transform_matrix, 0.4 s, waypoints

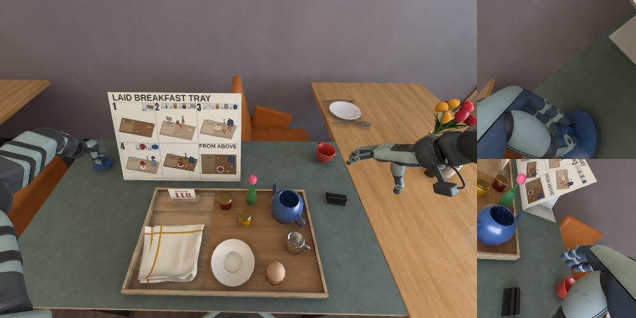R 431 -329 201, 0 1 -100, 76 65 1, 81, tips 13 -19 98, 18 98 99, 3 98 100, -11 99 97. L 633 517 31, 0 0 -100, -94 -33 0, 11, tips 13 -24 105, 18 -48 106, 3 -49 105, -10 -43 102. Base. Head 0 49. Camera 132 0 608, 66 0 -75, 0 -100 0
right matrix: -0.655 0.756 -0.003 0.431 0.756 0.655 0.012 -0.329 0.011 0.005 -1.000 0.201; gripper: 0.081; thumb: 0.013 -0.019 0.098; index: 0.018 0.098 0.099; middle: 0.003 0.098 0.100; ring: -0.011 0.099 0.097
left matrix: 0.329 -0.944 0.002 0.633 -0.944 -0.329 -0.004 0.517 0.004 -0.001 -1.000 0.031; gripper: 0.011; thumb: 0.013 -0.024 0.105; index: 0.018 -0.048 0.106; middle: 0.003 -0.049 0.105; ring: -0.010 -0.043 0.102
base: 0.000 0.000 0.000
head: -0.001 0.851

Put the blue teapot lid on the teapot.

right matrix: -0.655 0.756 -0.003 0.431 0.756 0.655 0.012 -0.329 0.011 0.005 -1.000 0.202; index: 0.017 0.098 0.099; middle: 0.003 0.098 0.101
left matrix: 0.298 -0.954 0.000 0.619 -0.954 -0.298 -0.004 0.494 0.004 0.002 -1.000 0.081; gripper: 0.000; thumb: 0.014 -0.040 0.100; index: 0.017 -0.043 0.103; middle: 0.004 -0.042 0.103
